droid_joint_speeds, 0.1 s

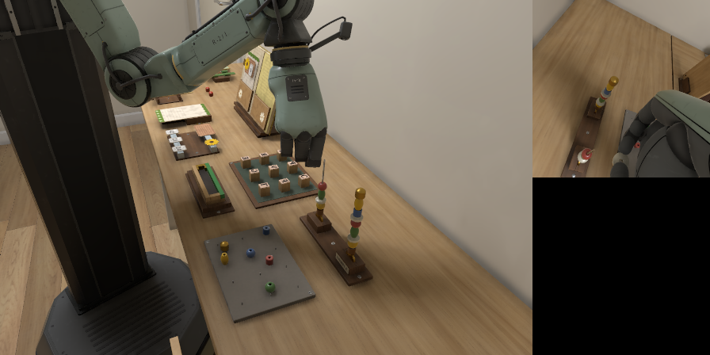R joints -30 20 104 -17 -112 59, 554 243 177, -21 23 -95, 78 -55 -31, 4, tips 22 38 129, 24 70 131, 8 53 79, -14 50 69. Torso joints 728. Camera 979 -216 528, -64 55 -54, 65 76 0

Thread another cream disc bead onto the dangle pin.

[-0.19, -0.02, -0.06, -0.20, 0.35, 0.28, 1.00, 0.000, 0.000, 0.000, 0.000, 0.000, 0.000, 0.000, 0.001, 0.015, 0.000, 0.000, 0.000, 0.000]
